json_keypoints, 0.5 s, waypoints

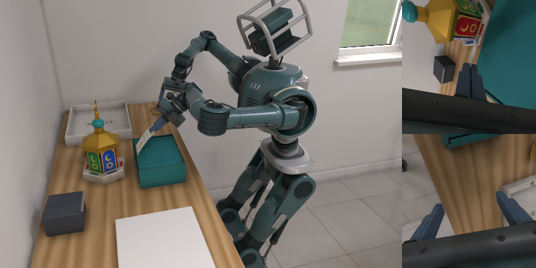R 408 -233 185, 32 3 -95, 95 6 32, 88. L 507 20 191, 75 5 -66, -66 -3 -75, 0. Base. Camera 571 1170 754, -19 -87 -45, -98 21 0
{"right": {"points": [370.3, -236.1, 298.7, 357.2, -235.8, 167.8, 459.1, -229.8, 201.9]}, "left": {"points": [417.3, 14.0, 269.6, 500.8, 19.3, 182.9, 514.1, 19.9, 198.2]}, "base": [0.0, 0.0, 0.000]}

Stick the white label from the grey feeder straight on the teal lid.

{"right": {"points": [370.2, -236.1, 298.7, 357.2, -235.8, 167.8, 459.1, -229.8, 201.9]}, "left": {"points": [397.2, -8.6, 269.9, 480.6, -3.4, 183.2, 493.8, -2.8, 198.2]}}
